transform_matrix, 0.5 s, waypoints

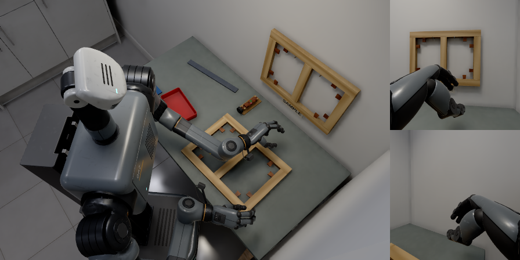R 447 -44 152, 74 35 -57, 66 -53 53, 25, tips 17 26 123, 25 67 124, 6 68 124, -13 40 67. L 565 267 150, 81 7 -58, -30 -80 -52, 47, tips 17 -15 124, 26 -78 125, 6 -78 125, -13 -40 67. Base. Camera 333 -320 1226, -9 48 -87, 99 10 -5
right matrix: 0.118 0.660 0.742 0.447 0.769 -0.534 0.352 -0.044 0.629 0.529 -0.570 0.152; gripper: 0.025; thumb: 0.017 0.026 0.123; index: 0.025 0.067 0.124; middle: 0.006 0.068 0.124; ring: -0.013 0.040 0.067
left matrix: 0.498 -0.297 0.815 0.565 -0.597 -0.799 0.074 0.267 0.629 -0.523 -0.575 0.150; gripper: 0.047; thumb: 0.017 -0.015 0.124; index: 0.026 -0.078 0.125; middle: 0.006 -0.078 0.125; ring: -0.013 -0.040 0.067
base: 0.000 0.000 0.000

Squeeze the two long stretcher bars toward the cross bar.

right matrix: 0.117 0.659 0.743 0.446 0.769 -0.534 0.353 -0.044 0.629 0.529 -0.569 0.152; thumb: 0.016 0.026 0.123; index: 0.025 0.068 0.124
left matrix: 0.487 -0.292 0.823 0.565 -0.598 -0.799 0.070 0.265 0.637 -0.526 -0.563 0.152; thumb: 0.017 -0.015 0.123; index: 0.026 -0.079 0.125; ring: -0.013 -0.040 0.066
